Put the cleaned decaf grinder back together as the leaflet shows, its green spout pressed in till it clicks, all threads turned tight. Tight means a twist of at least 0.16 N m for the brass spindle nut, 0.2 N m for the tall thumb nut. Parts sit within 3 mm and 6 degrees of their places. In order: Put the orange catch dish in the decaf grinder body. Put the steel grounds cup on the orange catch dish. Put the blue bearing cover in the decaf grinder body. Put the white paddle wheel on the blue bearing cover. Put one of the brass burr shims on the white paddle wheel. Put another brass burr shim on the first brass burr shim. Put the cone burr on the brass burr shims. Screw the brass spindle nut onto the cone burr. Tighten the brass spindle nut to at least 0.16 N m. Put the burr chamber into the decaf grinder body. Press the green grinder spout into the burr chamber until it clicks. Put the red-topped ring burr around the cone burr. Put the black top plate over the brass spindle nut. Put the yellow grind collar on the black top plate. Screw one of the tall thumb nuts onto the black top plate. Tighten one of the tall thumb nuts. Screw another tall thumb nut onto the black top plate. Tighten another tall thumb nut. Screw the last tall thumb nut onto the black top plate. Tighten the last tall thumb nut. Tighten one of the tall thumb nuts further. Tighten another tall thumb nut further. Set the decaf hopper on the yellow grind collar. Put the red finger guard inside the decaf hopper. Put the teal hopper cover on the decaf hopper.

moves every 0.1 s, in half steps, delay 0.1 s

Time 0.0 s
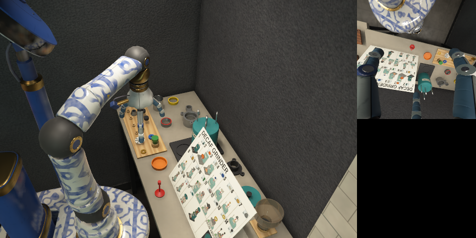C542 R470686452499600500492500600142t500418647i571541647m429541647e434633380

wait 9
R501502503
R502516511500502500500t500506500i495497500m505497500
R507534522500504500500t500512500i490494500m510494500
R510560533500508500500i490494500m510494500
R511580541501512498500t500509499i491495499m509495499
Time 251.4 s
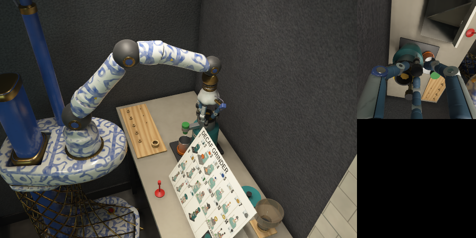C542 R533725507500600500400500491036t500474646i522513647m478513647e459639486

hold
Rt500502500i498498500m502498500
Rt500504500i496497500m504497500
R499500497
Rt500504500i496498500m504498500
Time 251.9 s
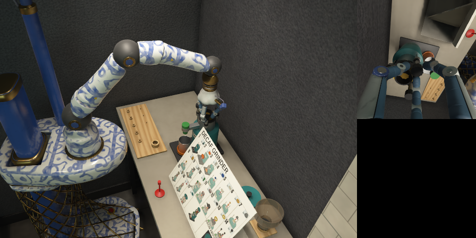C542 R533725508500600500400500491030t500477646i520512647m480511647e459639486

Rt500504500i496498500m504498500
Rt500504500i496498500m504498500
Rt500499500i499500500m505497500
Rt500507497i490494495m509495495
Rt500515492i481489488m519489488
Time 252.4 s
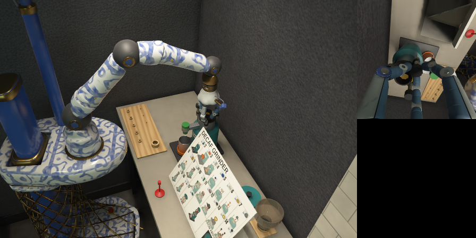C542 R533725507500600500400500491024t500479647i518510647m483510647e459639486

Rt500516493i480488488m519489488
R500498500500506500500t500514493i481489489m518490489
R500498500498544499500t500513494m517490490
R500498500498586499500e493500524
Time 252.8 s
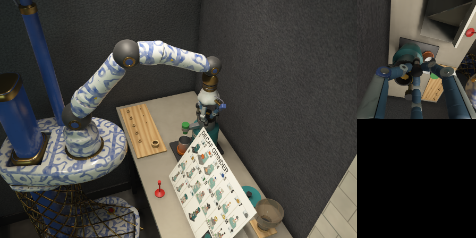C542 R533725507500600500400500493021t500481646i517509646m485509646e459639486

R500498500501606498500t500514493i480489488m518489488
R500498500501610498500t500517492i478488487m521488487
R500498500501612498500t500519490i475486484m523487484
R500498500500612500500i474486483m524486484
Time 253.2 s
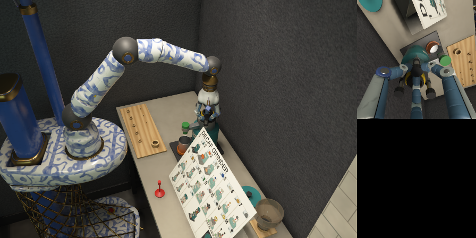C542 R533725507500600500425500566021t500481646i517509646m485509646e458639490

R500498500500612500500t500519490
R500498500500610500500
R500498500499610497500
R500498500499612497500e494502527
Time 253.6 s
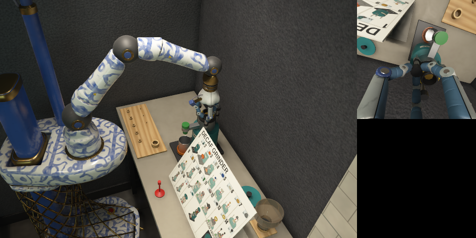C542 R534726507500600500497500600020t500482646i516509646m485508646e457640494

R500498500501612498500
R500498500501610498500
R500496500501610498500
R499496502500612500500
